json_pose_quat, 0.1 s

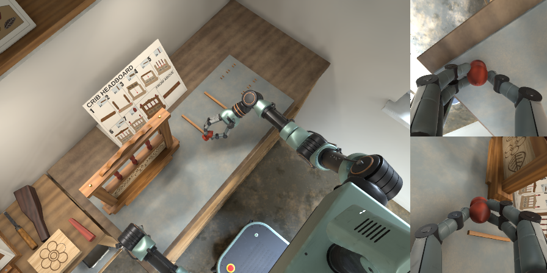R 589 -208 113, 28 77 -58, 81 14 57, 22, tips 0 -20 144, 12 19 146, -12 19 146. L 504 291 48, 0 0 -100, 81 -58 0, 22, tips 0 20 145, 12 -19 146, -12 -19 146. Base. Camera 268 199 1415, 24 -27 -93, -76 -65 0
{"right": {"position": [0.589, -0.208, 0.113], "rotation": [0.100, -0.480, -0.747, -0.449], "gripper": 0.022, "thumb": [0.000, -0.020, 0.144], "index": [0.012, 0.019, 0.146], "middle": [-0.012, 0.019, 0.146]}, "left": {"position": [0.504, 0.291, 0.048], "rotation": [0.001, 0.889, 0.458, -0.001], "gripper": 0.022, "thumb": [0.000, 0.020, 0.145], "index": [0.012, -0.019, 0.146], "middle": [-0.012, -0.019, 0.146]}, "base": [0.000, 0.000, 0.000]}

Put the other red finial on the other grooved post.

{"right": {"gripper": 0.007, "thumb": [0.000, 0.001, 0.135], "index": [0.012, 0.000, 0.139], "middle": [-0.012, 0.000, 0.139]}, "left": {"position": [0.505, 0.290, 0.060], "gripper": 0.007, "thumb": [0.000, -0.003, 0.134], "index": [0.012, -0.001, 0.139], "middle": [-0.012, -0.001, 0.139]}}
